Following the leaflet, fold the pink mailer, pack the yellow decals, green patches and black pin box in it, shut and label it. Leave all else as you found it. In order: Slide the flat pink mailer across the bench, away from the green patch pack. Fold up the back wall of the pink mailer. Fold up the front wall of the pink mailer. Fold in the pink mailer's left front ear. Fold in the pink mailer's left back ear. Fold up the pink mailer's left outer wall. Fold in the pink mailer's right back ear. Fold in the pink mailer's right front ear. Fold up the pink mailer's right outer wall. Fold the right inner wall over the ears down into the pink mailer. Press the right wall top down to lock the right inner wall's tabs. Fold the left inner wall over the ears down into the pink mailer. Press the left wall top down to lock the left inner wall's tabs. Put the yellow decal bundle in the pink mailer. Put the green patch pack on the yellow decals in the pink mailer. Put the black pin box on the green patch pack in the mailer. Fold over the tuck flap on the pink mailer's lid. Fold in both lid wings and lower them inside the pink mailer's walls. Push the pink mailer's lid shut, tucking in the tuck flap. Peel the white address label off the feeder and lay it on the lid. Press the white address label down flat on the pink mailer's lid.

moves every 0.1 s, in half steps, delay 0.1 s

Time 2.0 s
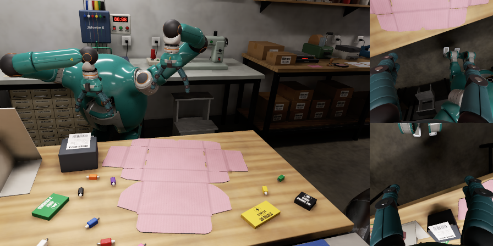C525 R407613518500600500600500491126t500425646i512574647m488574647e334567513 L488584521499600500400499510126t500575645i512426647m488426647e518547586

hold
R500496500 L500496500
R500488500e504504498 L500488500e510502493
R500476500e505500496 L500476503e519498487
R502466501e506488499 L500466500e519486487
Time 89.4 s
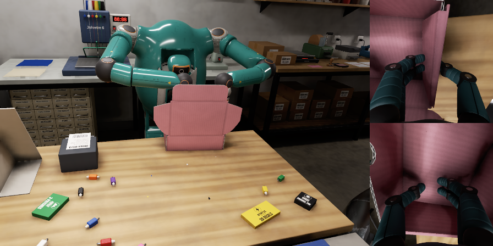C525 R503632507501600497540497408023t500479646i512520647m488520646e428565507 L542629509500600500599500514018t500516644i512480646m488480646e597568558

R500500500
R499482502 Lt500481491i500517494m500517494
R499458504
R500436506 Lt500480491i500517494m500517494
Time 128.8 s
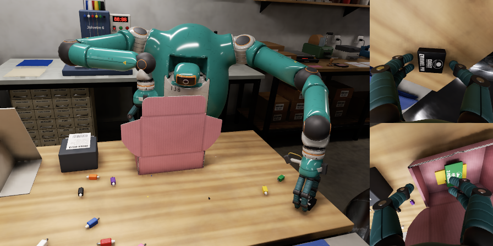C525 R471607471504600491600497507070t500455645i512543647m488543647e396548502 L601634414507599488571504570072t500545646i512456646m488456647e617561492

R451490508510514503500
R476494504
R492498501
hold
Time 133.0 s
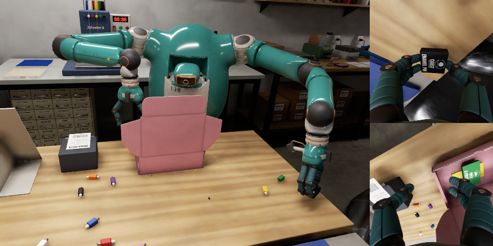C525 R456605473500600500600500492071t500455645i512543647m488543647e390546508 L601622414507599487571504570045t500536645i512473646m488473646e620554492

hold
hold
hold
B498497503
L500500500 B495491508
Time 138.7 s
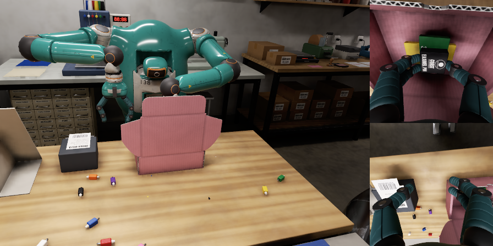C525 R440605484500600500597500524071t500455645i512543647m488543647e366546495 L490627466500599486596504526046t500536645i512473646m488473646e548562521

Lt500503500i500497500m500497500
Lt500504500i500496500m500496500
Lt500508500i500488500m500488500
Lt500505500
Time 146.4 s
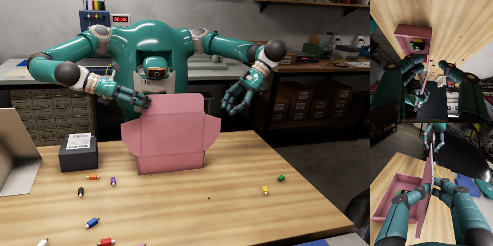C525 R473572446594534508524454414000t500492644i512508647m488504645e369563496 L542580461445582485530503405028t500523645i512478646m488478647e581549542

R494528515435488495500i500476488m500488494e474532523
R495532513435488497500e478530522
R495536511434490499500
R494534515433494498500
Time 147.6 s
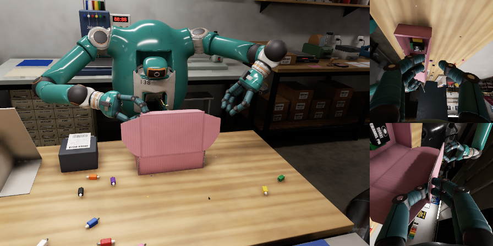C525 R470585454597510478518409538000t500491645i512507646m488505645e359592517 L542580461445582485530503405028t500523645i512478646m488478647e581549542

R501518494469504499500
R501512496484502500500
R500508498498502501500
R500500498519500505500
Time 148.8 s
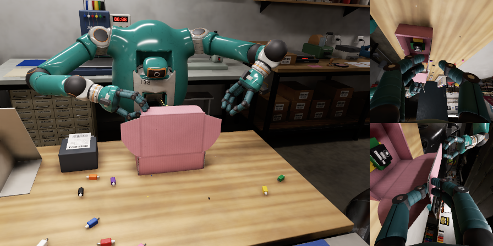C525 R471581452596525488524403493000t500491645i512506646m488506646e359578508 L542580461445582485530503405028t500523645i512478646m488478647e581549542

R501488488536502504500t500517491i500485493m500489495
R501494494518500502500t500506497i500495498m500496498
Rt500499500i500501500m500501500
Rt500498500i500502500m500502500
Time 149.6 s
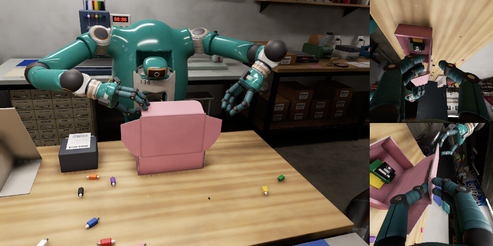C525 R471578450595529495526410466005t500487645i512510646m488509646e361572504 L542580460445582485530503405028t500523645i512478646m488478647e581549542

Rt500494500i500510500m500508501
Ri500503500
R496500499
R478492499
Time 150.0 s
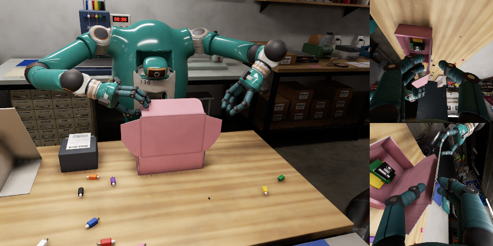C525 R471578450595529495526410466023t500480645i512521646m488519646e361572504 L542580460445582485530503405028t500523645i512478646m488478647e581549542

R455482500498498500500t500498500i500501500m500502500
R435474497489490504500
R428476493478482507500
R445486489465470510500t500499500
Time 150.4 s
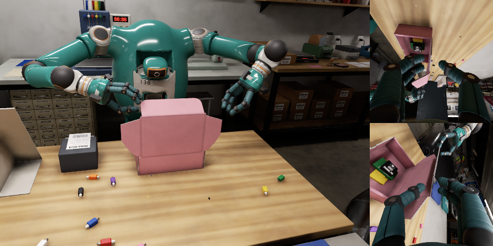C525 R462575450595530497528409470026t500478645i512521646m488521647e357571506 L542580460445582485530503405028t500523645i512478646m488478647e581549542

R466496486454462512500
R477500482449458515500e532480469
R479500483447458514500e532472469
R479500485447458514500
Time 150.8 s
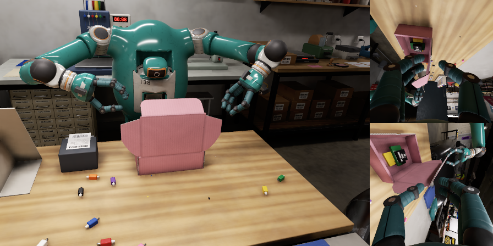C525 R453573447591539510539408508027t500477645i512522646m488522647e360568503 L542580460445582485530503405028t500523645i512478646m488478647e581549542

R477500486447458514500
R479504485449458517500
R483502486447458516500
R491504486447458514500
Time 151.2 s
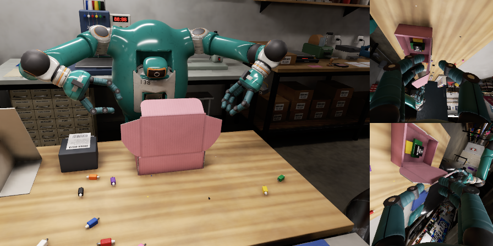C525 R448574444582554519538425554028t500477645i512522646m488522647e367562497 L542580460445582485530503405028t500523645i512478646m488478647e581549542

R497508487447458514500
R505512487447458514500
R510514486447458514500
R511514488449458515500
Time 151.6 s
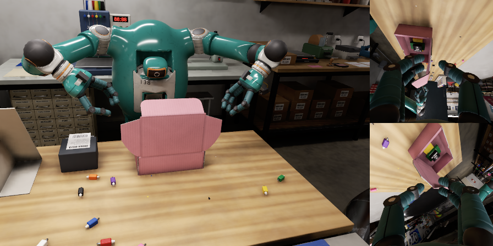C525 R447576441570570518521456588028t500477645i512522646m488522647e373558494 L542580460445582485530503405028t500523645i512478646m488478647e581549542

R511512488451460515500e510484494
R508510492460468511500e503488497
R506508493473478508500
R503504497487490503500
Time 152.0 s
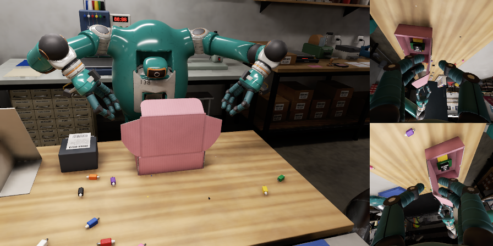C525 R449579439559580511499488599028t500477645i512522646m488522647e375555492 L542580460445582485530503405028t500523645i512478646m488478647e581549542

hold
R498500500500500500500
hold
hold
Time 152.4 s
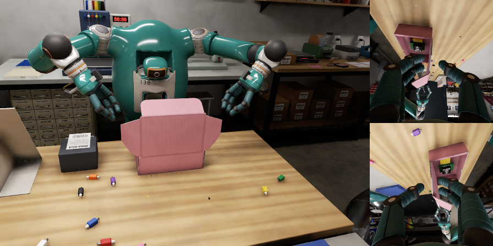C525 R449579438556582507492497600028t500477645i512522646m488522647e375555492 L542580460445582485530503405028t500523645i512478646m488478647e581549542

hold
hold
R513518505496502499500 L487518495498502500500
R524538510494502499500m500499500 L472534489496504499500e493512494
R529548509496502499500t500501500i500499500 L466546488496504499500t500497499i500502499m500503499
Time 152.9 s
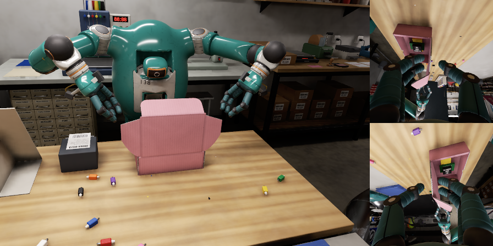C525 R451582439557582506493498600028t500477645i512522646m488522647e375556492 L540582460445582485529502404028t500523645i512478646m488478647e581549541

R530544505 L470540489496504499500t500499501i500501501m500501500
R526538502498500500500 L475540492t500498500i500502500m500503500
R520530501 L481532495t500495499i500504499m500505499
R512516501 L488518497t500501500i500499500m500499500
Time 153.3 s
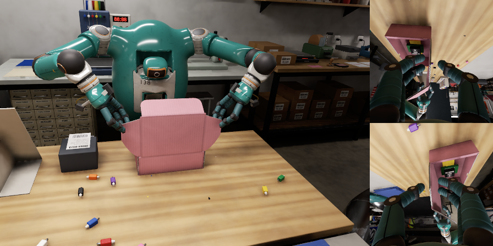C525 R456590440557582504493500600026t500478645i512521646m488521647e376562493 L534590458445582485527500404025t500522645i512479647m488480647e579554539

Li500499500m500498500
R500500500 Lt500503501i500498501
Rt500504500i500496500m500496500 Lt500497500i500503500m500504500
Ri500495500m500495500 L500500500i500504500
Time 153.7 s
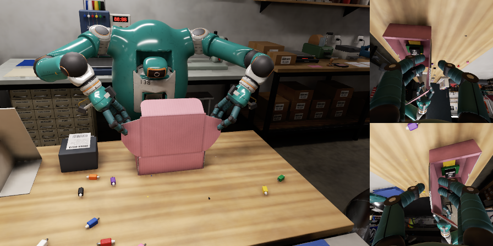C525 R458592440557582504493500600026t500478645i512521646m488521647e377563493 L533592457445582484527500404025t500522645i512480646m488480646e578555539

Rt500505500m500495500 Lt500495500i500505500
Rt500504500i500495500m500495500 Lt500496500i500504500m500504500
Rt500504500i500495500m500495500 Lt500496500i500504500m500504500
Rt500504500i500495500m500495500 Lt500496500i500505500m500504500
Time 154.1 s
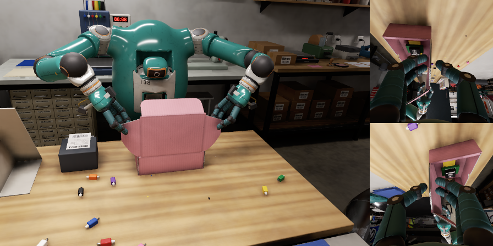C525 R458592440557582504493500600014t500484645i512515647m488515647e377563493 L533593457445582484527500404014t500516645i512485646m488485646e578555539

Rt500504500i500495500m500495500 Lt500496500m500504500
Rt500504500i500495500m500495500 Lt500496500i500504500m500504500
Rt500504500i500495500m500495500 Lt500496500i500505500m500504500
Rt500505500i500495500m500494500 Lt500496500m500505500
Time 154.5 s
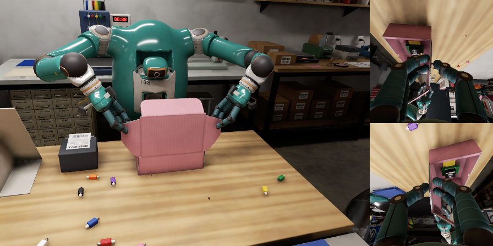C525 R458592440557582504493500600004t500488645i512510647m488509647e377563493 L533592457445582484527500404005t500512645i512489646m488489646e578555539

Rt500501500i500498500m500498500 Lt500496500i500505500m500505500
Rt500506497i500496498m500495497 Lt500496500i500505500m500501500
Rt500515492i500489494m500489494 Lt500493496i500506497m500506497
Rt500523487i500483491m500483491 Lt500484491i500512493m500513493
Rm500483491 Lt500478486i500518490m500518490
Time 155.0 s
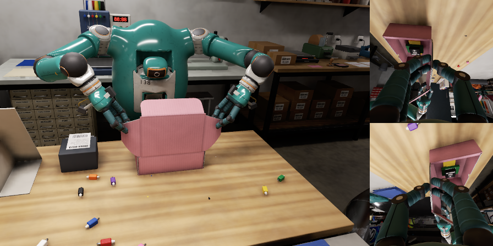C525 R458592440557582504493500600000t500491645i512506646m488506646e377563493 L533592457445582484527500404000t500509646i512493647m488492647e578555539

Rm500483491 Li500517491m500517491
Lt500479488
hold
hold
R500500508500516500500 L498500508500482500500
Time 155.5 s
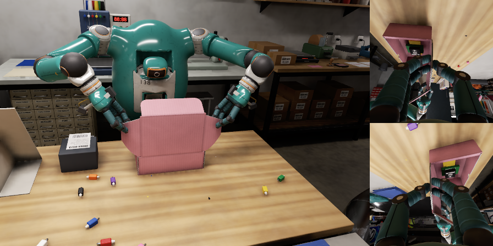C525 R458592440557582504493500600000t500492644i512506646m488506646e377563493 L532592457445582484527500404000t500508644i512494646m488493646e578555539

R501500515500532500500 L495498513500464500500
R501498521500540500500 L491498519498456500500
R503498521500544500500 L487498520498454501500e535488543
R506500520498546500500 L485500519500452502500
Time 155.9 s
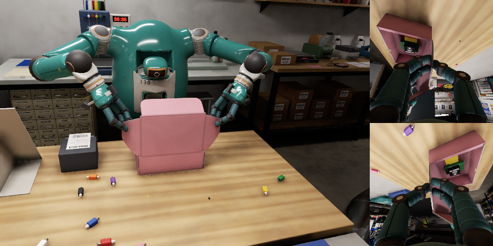C525 R458592443556582491516500599000t500492644i512506646m488506646e372564495 L531592460451582471551499414000t500508644i512494646m488493646e584555545

R508500518499546498500 L484498517500450502500
R510500519500546498500 L482498516500450502500
R512500519500546500500 L480500514500452502500
R514500518500548500500 L479500511500452502500
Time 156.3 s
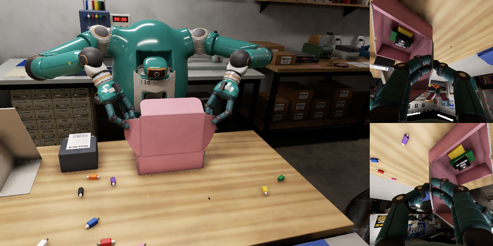C525 R459592446551582474545500589000t500492644i512505646m488506646e367564498 L529592463463582456575499434000t500508644i512494646m488493646e589552552

R515500516500546498500 L479500511501452502500
R517500514500546500500 L475498509501450502500
R517498514500546500500 L474498504500450500500
R520498513500546500500 L474498504500450500500
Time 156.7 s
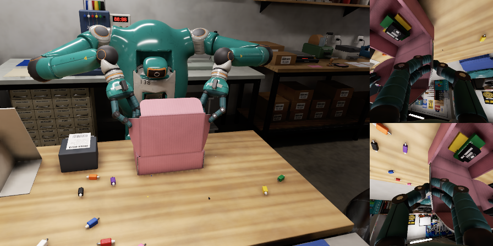C525 R462592449538582457575500566000t500492645i512505646m488506646e370565496 L525593466482582445595500469000t500508644i512494646m488493646e588551551

R520500511500548500500 L477498503500450500500
R520500509500546500500 L475500500500452500500
R522500509500546500500 L476500496500450500500
R520500509498544500500 L476498496500450500500
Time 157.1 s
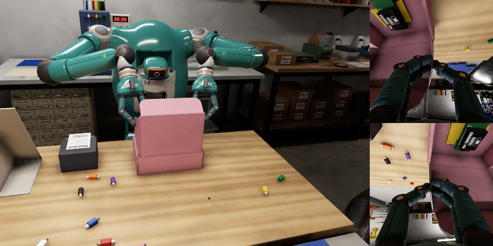C525 R465592451522582446593500537000t500492645i512505646m488506646e380566493 L521593466503582443600500505000t500508644i512494646m488493646e582552542

R518504512494540499500 L476500498498452500500
R507514522481528495500e523514497 L477508509486462497500
R498522534465514492500 L480516522475474494500e477518482
R493530539458506488500 L484524533463488491500
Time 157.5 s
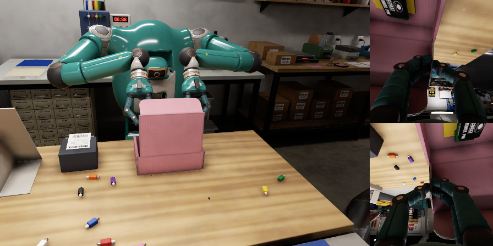C525 R467594455510575435599499513000t500492644i512505645m488506646e389568491 L517594467522578441594501535000t500508644i512494646m488493646e572554533

R493532539458502488500 L487528538455496489500
R491538537457500490500 L489536538454500487500
R492540533455500489500 L489538536452500486500
R491544529455500489500 L488542532452500486500
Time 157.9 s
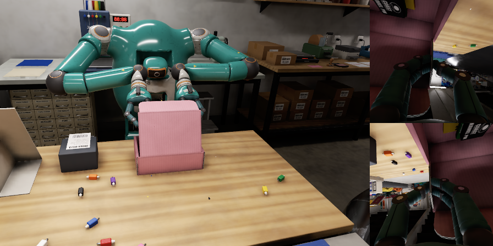C525 R466600462515550414599494513000t500492644i512505645m488506646e385577495 L514600474529553420593505537000t500508644i512494646m488493646e571563534

R492546525455498491500 L489546528454502487500
R491548520454494495500 L494546525455506483500e480550507
R490546516455490500500 L499548522458510478500e486552515
R489540512460490503500 L502542517464510477500e493554527
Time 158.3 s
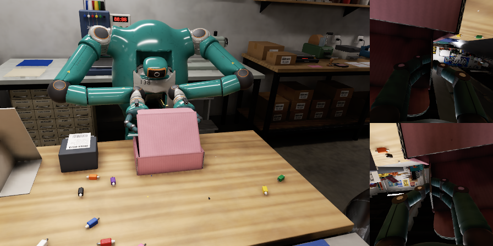C525 R464607467519522404598492517000t500492644i512505645m488506646e382587501 L513607480531524408594508534000t500508644i512494646m488493646e567575536

R492532508468490505500 L503536513472510479500e501548531
R497516503481494502500 L502518507482508488500e502528519
R500506500494498501500 Le501512506
L500502500500500498500
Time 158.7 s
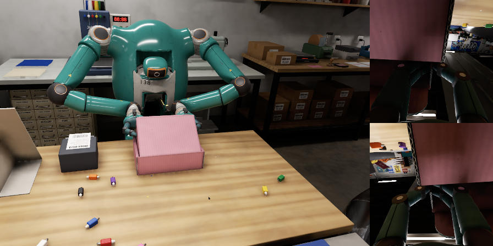C525 R462614469525500403597498525000t500492644i512505645m488506646e379591504 L514614482526500403596502526000t500508644i512494646m488493646e567584541

hold
R500500500
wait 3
Rt500511495i500492497m500491496
Rt500499500i500499500m500499500
Rt500499500i500501500m500501500
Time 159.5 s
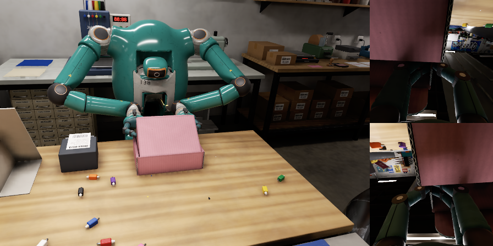C525 R462614469525500403597498525000t500491645i512506646m488506646e379591504 L514614482526500404596502526000t500508644i512494646m488493646e567584541

Rt500498500i500503500m500503500
Rt500498500i500504500m500504500
Rt500493499i500509500m500510500
Rt500489499i500511500m500511500
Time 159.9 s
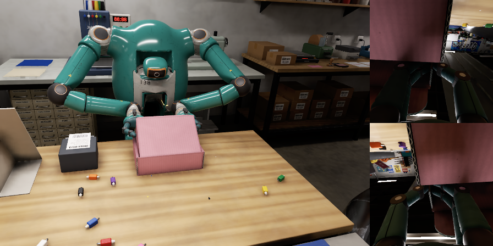C525 R462614469525500403597498525004t500487645i512508646m488508646e380591504 L514614482526501404596501526000t500508644i512494646m488493646e567584541

Rt500490500i500510501
Rt500496501
hold
Rt500502500m500501500
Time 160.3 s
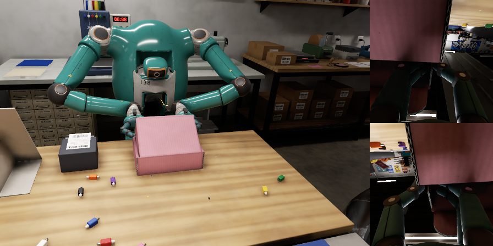C525 R462614469525500403597498525023t500478645i512518646m488518646e380591504 L514614482526501404596501526000t500508644i512494646m488493646e567584541

hold
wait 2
R495500513
R490500535
R483498547t500498500i500503500m500503500
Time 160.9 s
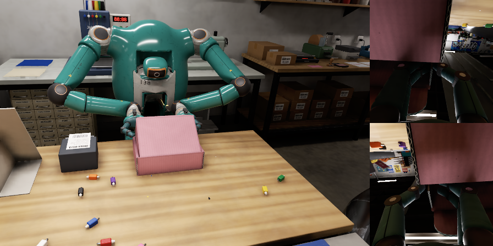C525 R462614470525500403597499525023t500479645i512520647m488519646e379592505 L514614482526501404596501526000t500508644i512494646m488493646e567584541

R475496543e476516525
R459490517500496500500i500502500e449496523
R438480483500492500500e419454512
R432478447500486498500t500497500i500503500m500503500e408418499
